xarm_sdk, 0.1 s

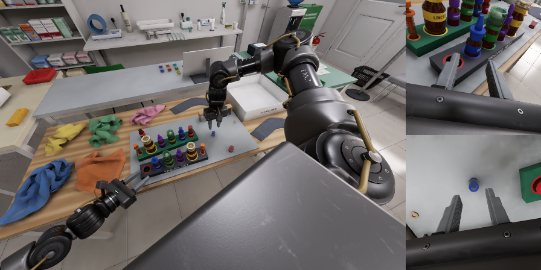R 483 -390 93, -1 0 -100, 28 96 0, 38. L 447 32 76, 37 -88 -31, -92 -38 0, 42. Base. Head -36 51. Camera 112 -45 636, 51 -37 -78, -59 -81 0
right.set_servo_cartesian([483.1, -390.4, 93.1, -179.9, -0.4, 163.7])
right.set_gripper_position(290)
left.set_servo_cartesian([447.1, 32.1, 76.2, 179.6, -72.1, -67.0])
left.set_gripper_position(323)
base.move(0.0, 0.0, 0.0)
head.move(-35.9, 51.0)

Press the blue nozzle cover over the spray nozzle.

right.set_servo_cartesian([483.1, -390.9, 66.8, -179.9, -0.2, 163.8])
left.set_servo_cartesian([446.8, 32.2, 76.1, 179.7, -72.1, -67.2])
base.move(0.1, 0.0, 0.0)
